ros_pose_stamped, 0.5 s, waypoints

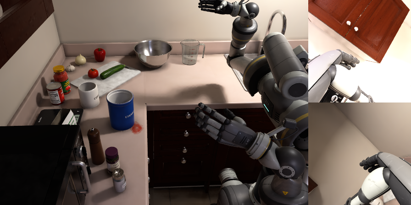R 358 -404 806, 83 56 4, 55 -83 13, 81, tips 13 -10 103, 18 89 104, 3 90 105, -11 90 102, -24 88 86. L 473 240 728, 41 -91 4, -81 -38 -44, 81, tips 13 10 103, 18 -89 104, 3 -89 105, -11 -90 102, -24 -88 86. Camera 644 739 1119, -3 -81 -59, -100 4 0
right_pose: {position: {x: 0.3581, y: -0.4041, z: 0.8057}, orientation: {x: -0.649, y: -0.244, z: -0.701, w: 0.166}}
right_gripper: {position: 0.0806}
right_thumb: {thumb_x: 0.0125, thumb_y: -0.0104, thumb_z: 0.1033}
right_index: {index_x: 0.0177, index_y: 0.0890, index_z: 0.1043}
right_middle: {middle_x: 0.0033, middle_y: 0.0896, middle_z: 0.1053}
right_ring: {ring_x: -0.0105, ring_y: 0.0899, ring_z: 0.1022}
right_little: {little_x: -0.0237, little_y: 0.0878, little_z: 0.0858}
left_pose: {position: {x: 0.4732, y: 0.2399, z: 0.7277}, orientation: {x: 0.482, y: -0.498, z: 0.678, w: 0.245}}
left_gripper: {position: 0.0806}
left_thumb: {thumb_x: 0.0126, thumb_y: 0.0103, thumb_z: 0.1033}
left_index: {index_x: 0.0177, index_y: -0.0890, index_z: 0.1043}
left_middle: {middle_x: 0.0033, middle_y: -0.0895, middle_z: 0.1053}
left_ring: {ring_x: -0.0106, ring_y: -0.0901, ring_z: 0.1021}
left_little: {little_x: -0.0236, little_y: -0.0879, little_z: 0.0857}

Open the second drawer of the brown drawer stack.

right_pose: {position: {x: 0.4388, y: -0.3798, z: 0.7730}, orientation: {x: -0.652, y: -0.122, z: -0.625, w: 0.411}}
left_pose: {position: {x: 0.5300, y: 0.1588, z: 0.6089}, orientation: {x: 0.461, y: -0.670, z: 0.576, w: 0.079}}
